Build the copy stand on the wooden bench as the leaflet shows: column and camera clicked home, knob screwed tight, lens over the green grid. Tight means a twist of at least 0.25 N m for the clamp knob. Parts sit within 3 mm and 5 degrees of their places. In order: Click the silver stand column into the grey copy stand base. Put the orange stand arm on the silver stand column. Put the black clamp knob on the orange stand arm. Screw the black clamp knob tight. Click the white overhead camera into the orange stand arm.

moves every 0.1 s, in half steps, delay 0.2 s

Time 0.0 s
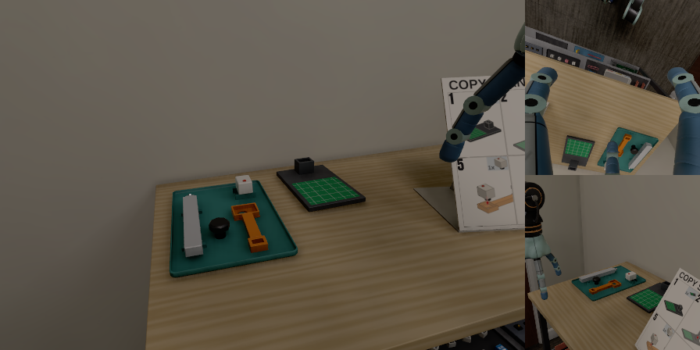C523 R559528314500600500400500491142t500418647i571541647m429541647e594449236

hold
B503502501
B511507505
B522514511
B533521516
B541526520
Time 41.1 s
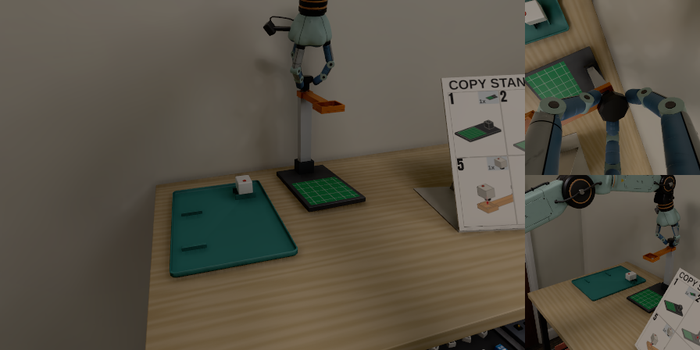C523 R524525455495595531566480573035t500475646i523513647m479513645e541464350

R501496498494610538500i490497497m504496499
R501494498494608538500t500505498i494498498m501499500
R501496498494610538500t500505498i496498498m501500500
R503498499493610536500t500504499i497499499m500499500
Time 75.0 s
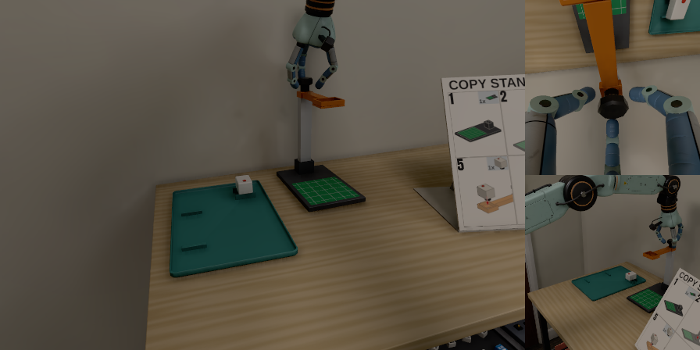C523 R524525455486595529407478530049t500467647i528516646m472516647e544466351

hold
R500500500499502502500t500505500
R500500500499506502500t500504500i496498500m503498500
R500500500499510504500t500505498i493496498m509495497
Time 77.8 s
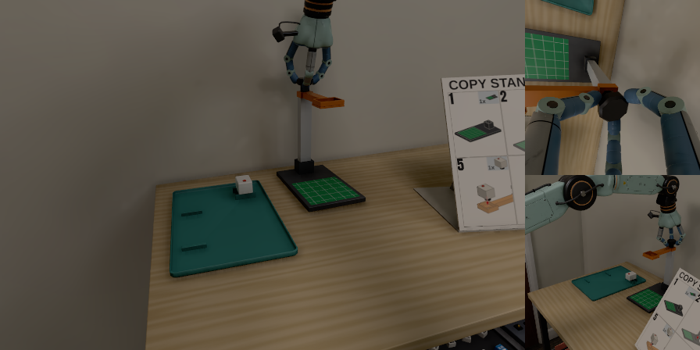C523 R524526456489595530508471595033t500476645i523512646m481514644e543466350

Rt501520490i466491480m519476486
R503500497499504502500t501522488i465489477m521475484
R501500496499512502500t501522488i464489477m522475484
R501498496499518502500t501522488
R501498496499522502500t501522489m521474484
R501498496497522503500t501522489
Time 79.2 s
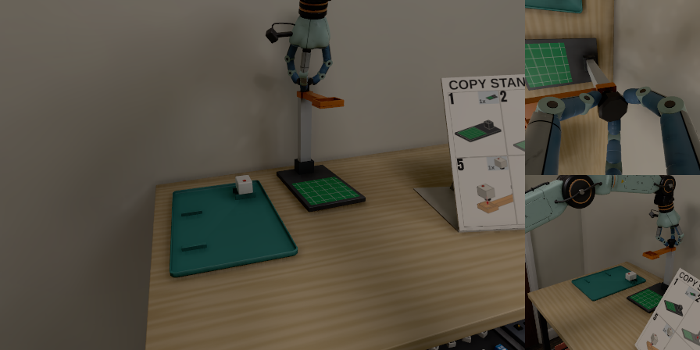C523 R524526456495595531524471592032t500476645i523511645m481513644e541464350

Rt501522489
Rt501521490i466489478m520476486
R501498498t501510496i484495493m510491496
Rt500499500i500501500m500500501
R501498498t500497500i502502500m498501500
R501498498t500496500i502503500m495501500
R501488496t500486500i510508500m486505500
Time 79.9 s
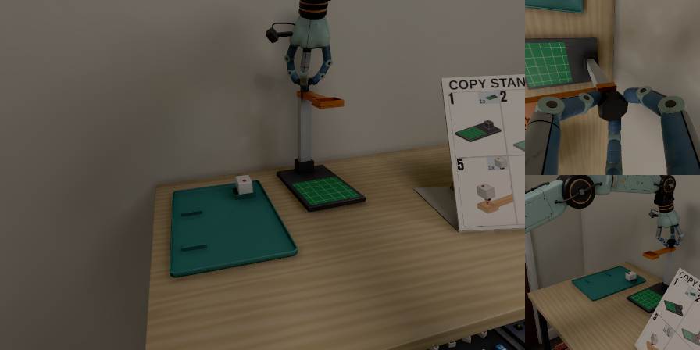C523 R525526456495595531525471592034t500475645i524511646m482515645e541465350

R501476492t500485501i512509500m483506501
R493474475498496499500t500489501i509507500m488505501
R481478454494492498500i504503500m494502501
R465496438490486497500
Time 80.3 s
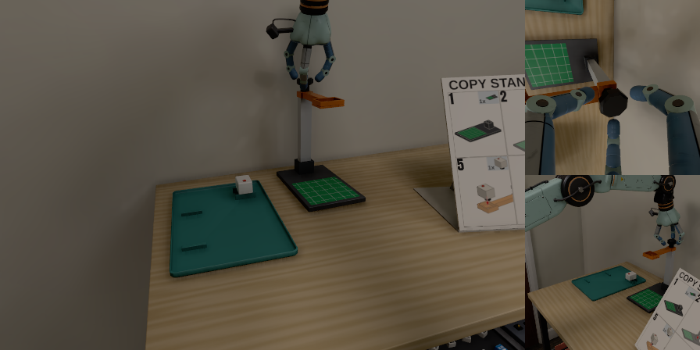C523 R525523455494595531526471592057t500463646i533518646m470519645e542462349

R451520430487480494500
R440540432485478493500
R437548440485478495500
R436556450485478495500
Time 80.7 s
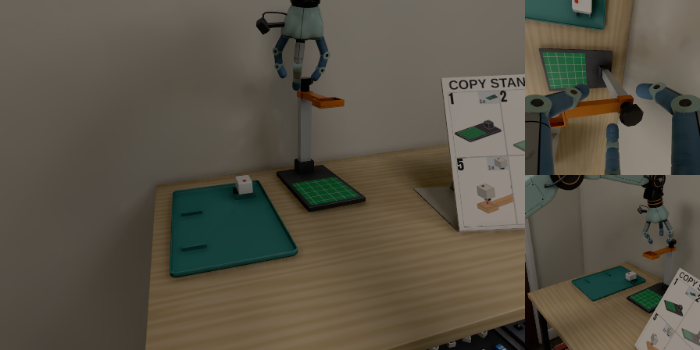C523 R517523442494597525515476596067t500459646i536521646m464521646e539450342

R434562458485478495500
R431568467485478493500
R433570479485478493500
R439576487487480496500
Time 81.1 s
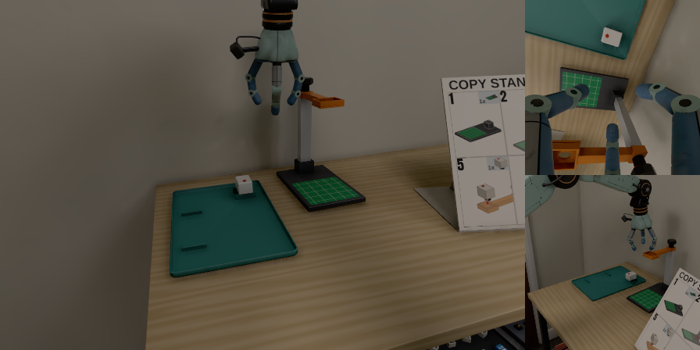C523 R503535430495599513498487599067t500459646i536521646m464521646e531452341

R443582494489482496500
R454582498492484498500
R468578500494490498500
R482560503
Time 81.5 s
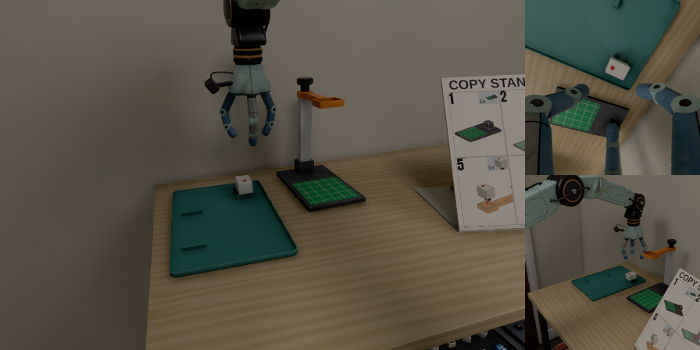C523 R489552426498600502482497598067t500459646i536521646m464521646e522469346

R491544501500498500500
R497522501
R500508500
hold
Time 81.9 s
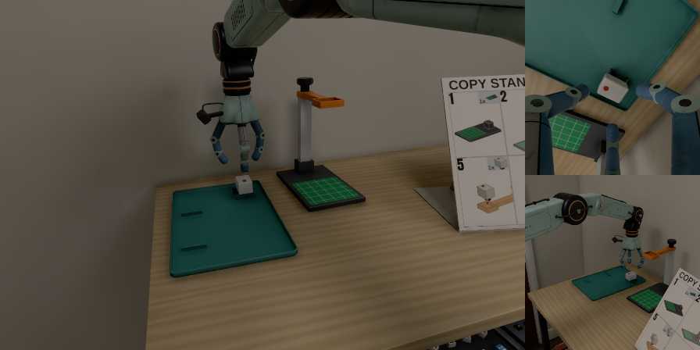C523 R485566426499600500477500597067t500459646i536521646m464521646e519484349

hold
R502508501t500504500i496498500m504498500
R502518501
R503528499500498500500t500504500m504498500
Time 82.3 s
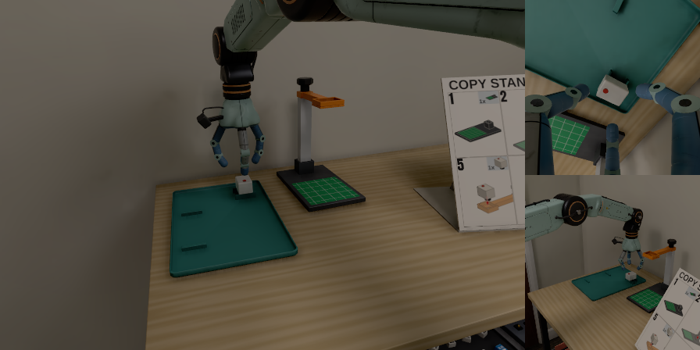C523 R485567427499600500477500597067t500459646i536521646m464521646e519484349

R503534499t500504500i496498500m504498500
R503536499501498498500t500504500i496498500m504497500
R502532501t500504500m504497500
R500522500t500504500i496498500m504498500
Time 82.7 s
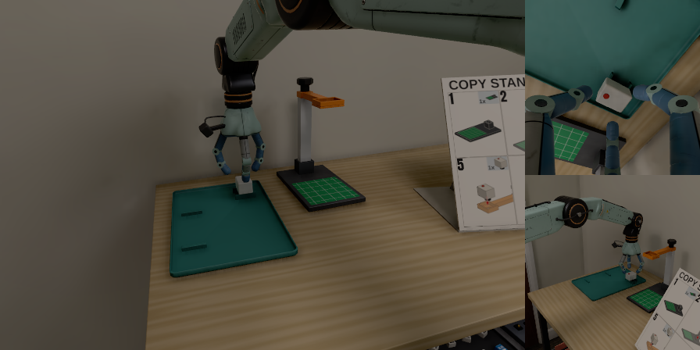C523 R485572426499600500476500597058t500463646i532519646m468519646e519486349

R500514500t500504500i496498500m504498500
Rt500504500m504498500
R500502500t500504500i497498500m504498500
Rt500504500i497498500m504498500
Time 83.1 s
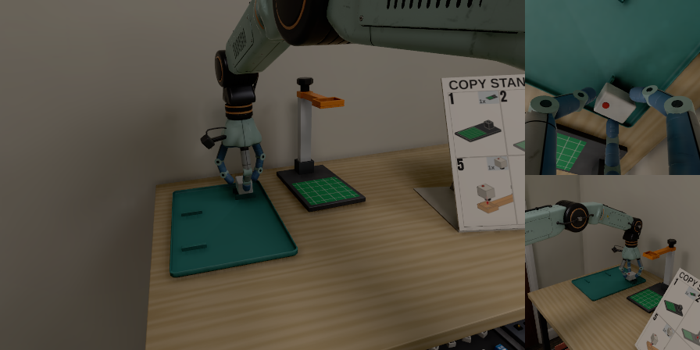C523 R485578426500600500476500597046t500469646i527516646m474515646e519490350

Rt500504500i497498500m504498500
Rt500504500i497498500m504497500
Rt500502499m503498499
Rt500508497i490494496m511494495
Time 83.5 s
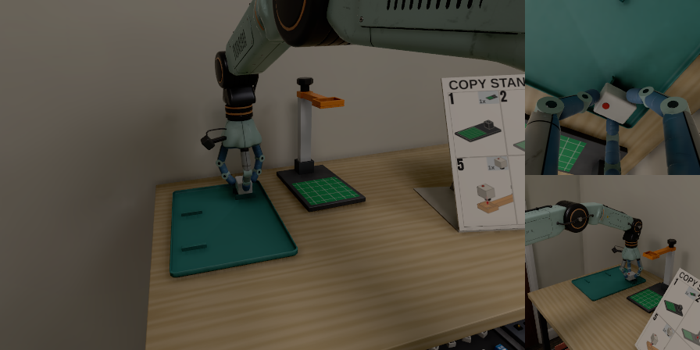C523 R485578426500600500476500597038t500474647i525514647m477513647e519489350

Rt500514494i482490492m518490491
Rt500515494i480489490m520489490
hold
Rt500511495i484492492m516491492
Rt500509497i487494495m513493495
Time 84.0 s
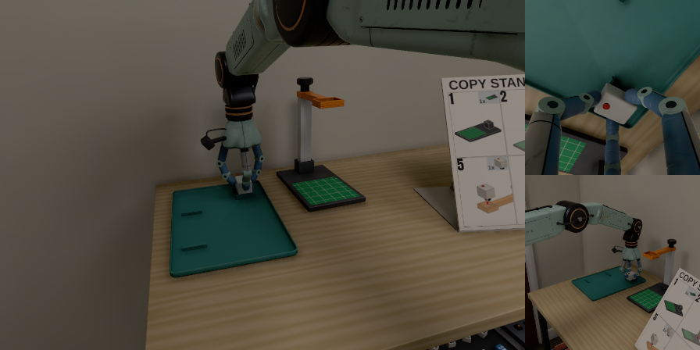C523 R485578426500600500476500597034t500476646i523513646m479512646e519490350

R500496500t500511495i484492493m516491492
R500482500t500515493i480489490m520489489
R502462501500502500500i479489489m521488488
R511436504500510500500
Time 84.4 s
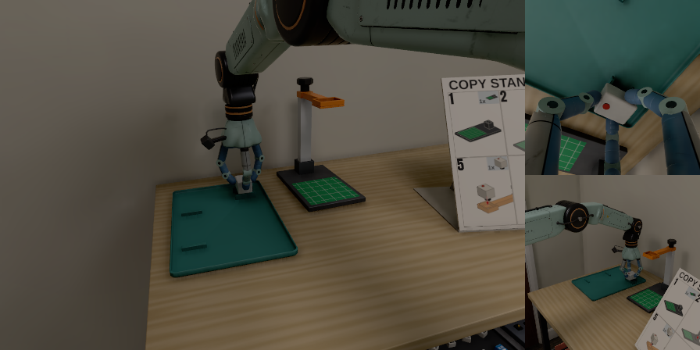C523 R485577426500600500476500597034t500476646i523513646m478512646e519489350

R523416507500520500500t500516493i477488488m523488488
R533404508499530502500t500519491i475486486m526486485
R541402511499536502500t500521490i472485484m528485483
R547402511500542500500t500522489i470484482m529484481
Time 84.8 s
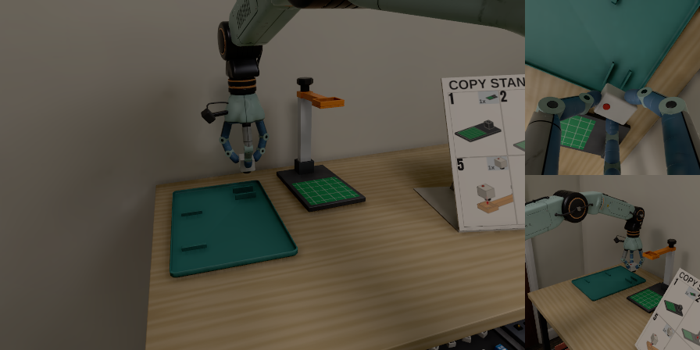C523 R489562427500600501486499599034t500476645i523513645m479512646e520480349

R551404510498548499500
R558406508497552501500
R561410507499556502500
R569416501499562502500
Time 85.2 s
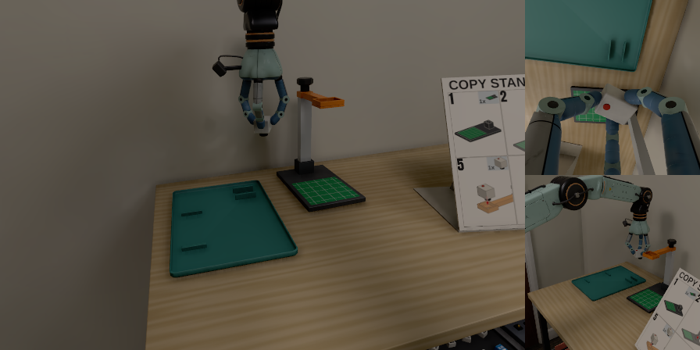C523 R499540430499600500520500598033t500477645i523513645m479512645e527468348

R575422497499566502500
R582432493499572502500
R584448487497574501500
R581470482497574501500
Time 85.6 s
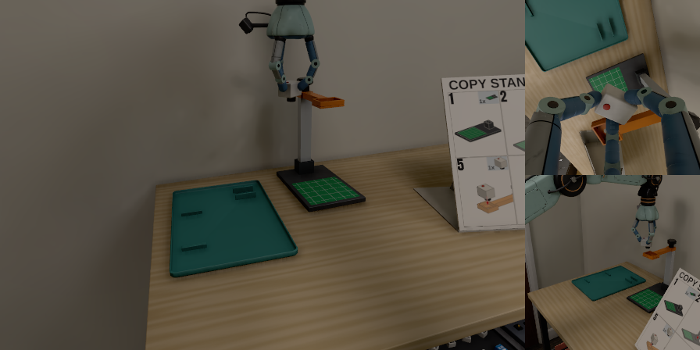C523 R515522430497600501564501577033t500477645i523513645m479512645e535456345

R570494478500566500500
R545514483500544500500
R522524490500522500500
R507518498
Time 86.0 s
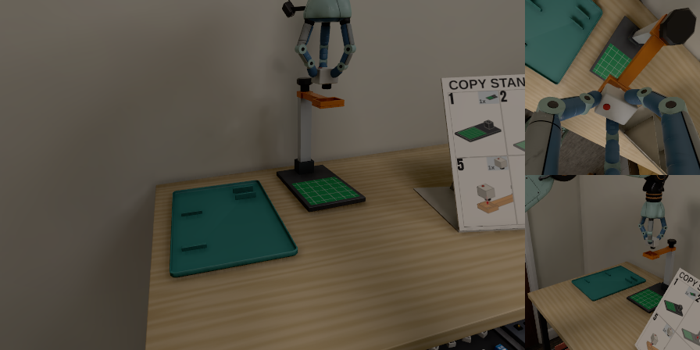C523 R532517426497600502594502535033t500477645i523513645m479512645e544445339

hold
Ri470485482m530485482
hold
hold
R497502501499500497500
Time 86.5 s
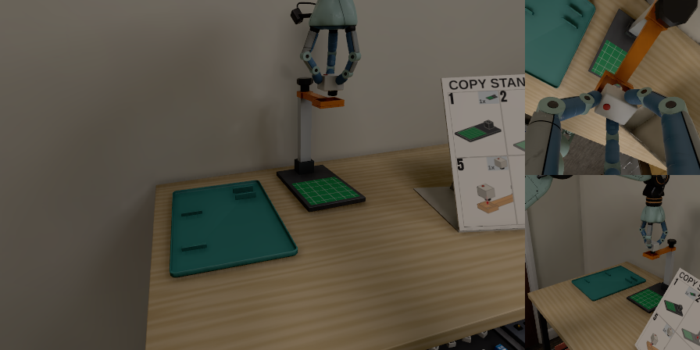C523 R533520425497600502596502529033t500477645i523513645m479512645e545443338

R496504501
R496504501499500497500
R497504501499500497500
R497506501499500497500
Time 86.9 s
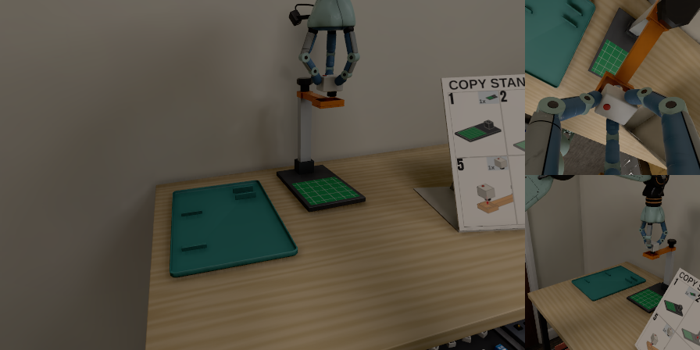C523 R533521425499600502596501529033t500477645i523513645m479512645e545444339

R500510500
R500510500
R500510500
R500510500
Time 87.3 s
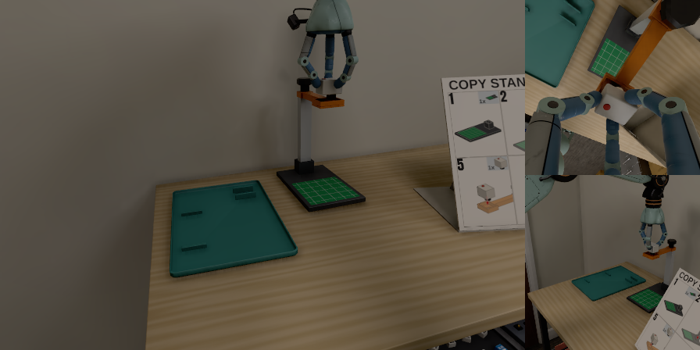C523 R532523425500600501596500529033t500477645i523513645m479512645e544445340

R500510500
R500510500
R500508500
R500510500
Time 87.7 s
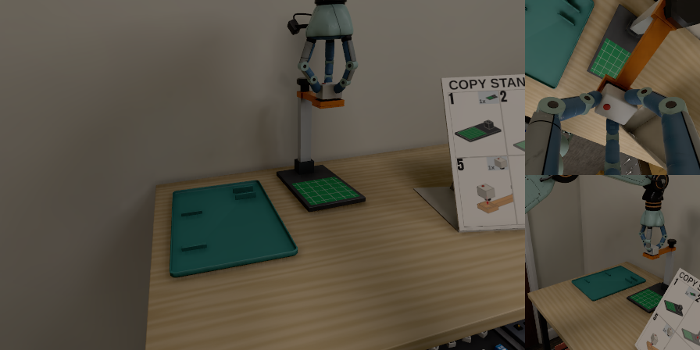C523 R532525425500600501596500529033t500477645i523513645m479512645e544446340

R500510500t500521490i469486482m530485482
R502514501
R502510501
R501510498
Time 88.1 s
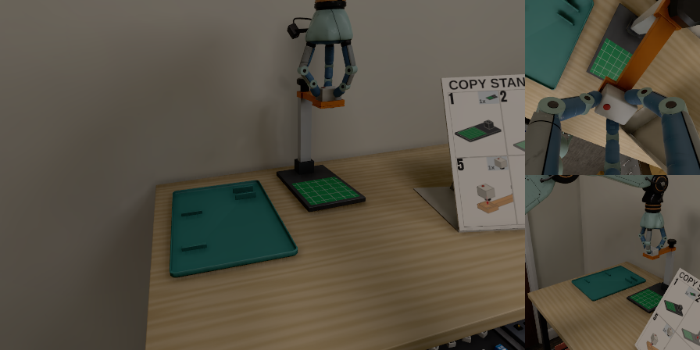C523 R532527425500600501596500529033t500477645i523513645m479512645e544446340

R498512499
R498516499
R498520499
R498524499
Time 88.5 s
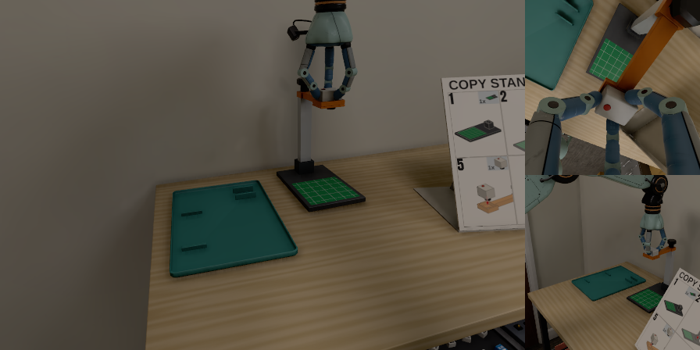C523 R532528425500600501596499529033t500477645i522513645m479512645e544446340

R498526499i471483483m529483482
hold
R500520500
R498516499
R498512499
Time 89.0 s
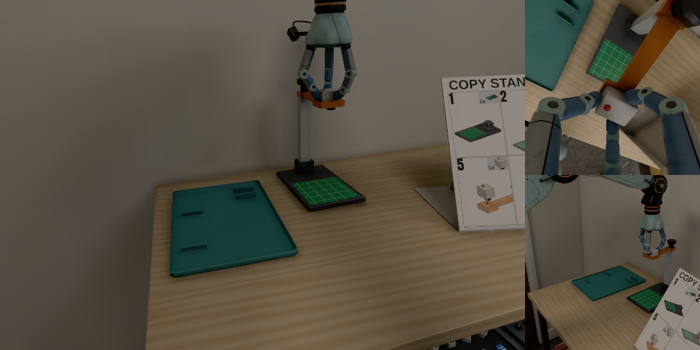C523 R532528425500600502596499529032t500477645i523513645m479512645e544446340

R498508499
R498504499
R498500499
R498496499
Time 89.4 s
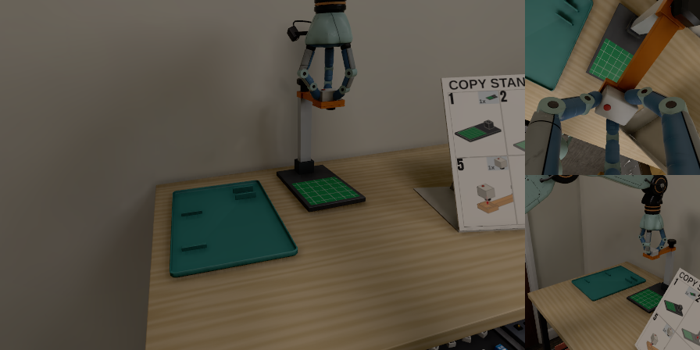C523 R532528425500600501596499529033t500477645i523513645m479512645e544446340

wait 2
R498496499t500513494i481490491m518489491
Rt500502499i497498499m503498499
Rt500498500i501501500m499501500
R499494497t500496500i503501500m497502500
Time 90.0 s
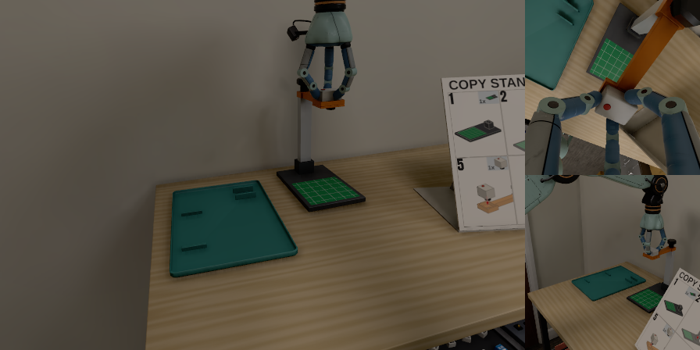C523 R532528425500600501596500529033t500477645i523513646m479512646e544446340

R499482497t500492500i506503500m493504500
R501466498t500481501i517510500m482510500
R502448494t500483501i515509500m485508500
R504436482i509506500m490506500
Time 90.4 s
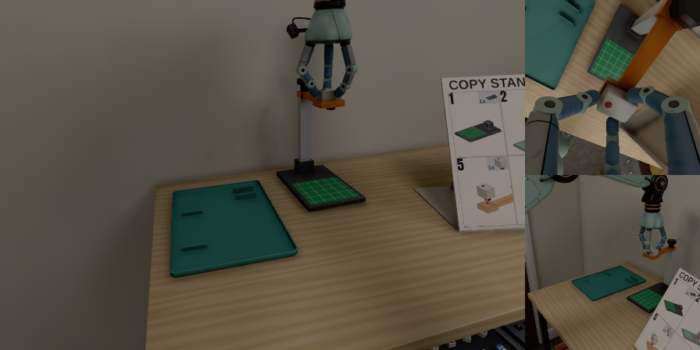C523 R532526425500600501596500529042t500472645i527515646m475514646e544445340

R507438458
R510446436t500498500
R512458424
R514470425
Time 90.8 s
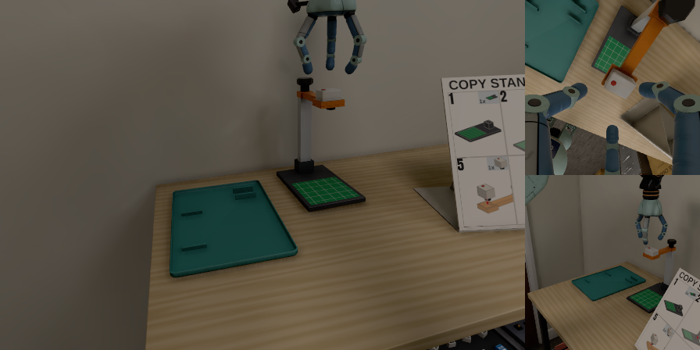C523 R533513421500600501596500529074t500456646i540523646m461522646e545438334

R510480442
R506488462
R502496482
R502498494
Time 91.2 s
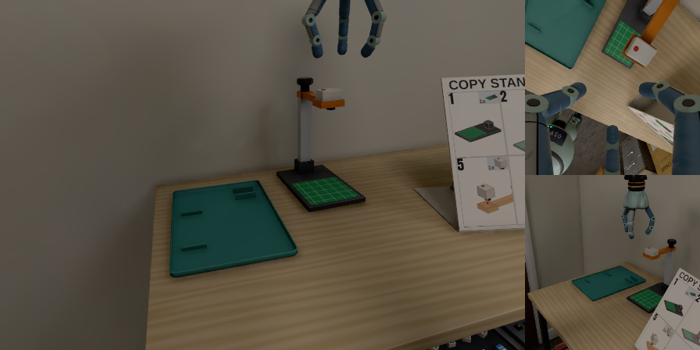C523 R535505404500600502596500529075t500455646i539523646m461523646e547423318

hold
hold
hold
hold
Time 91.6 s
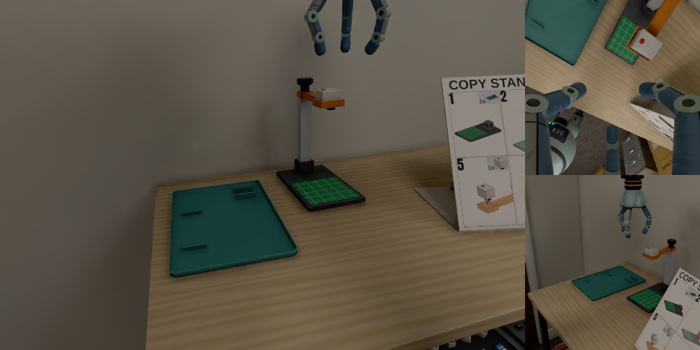C523 R535505403500600501596500529075t500455646i539523646m461523646e547423318

hold
hold
hold
hold
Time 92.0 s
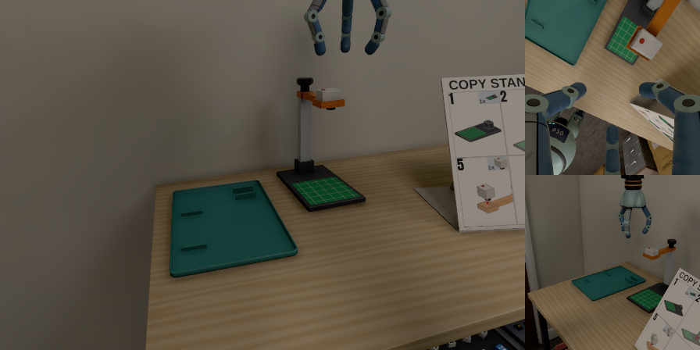C523 R535505403500600501596500529075t500455646i539523646m461523646e547423318

hold
hold
hold
hold
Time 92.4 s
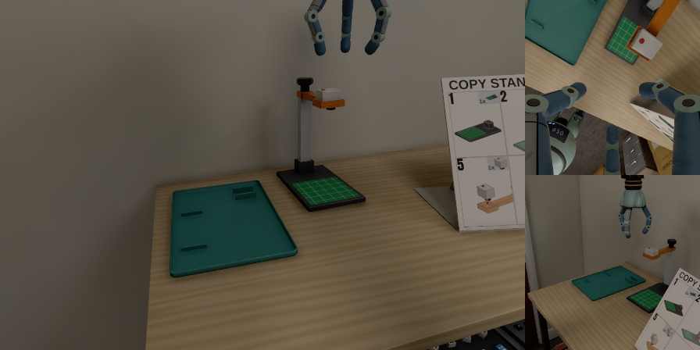C523 R535505403500600501596500529075t500455646i539523646m461523646e547423318

done
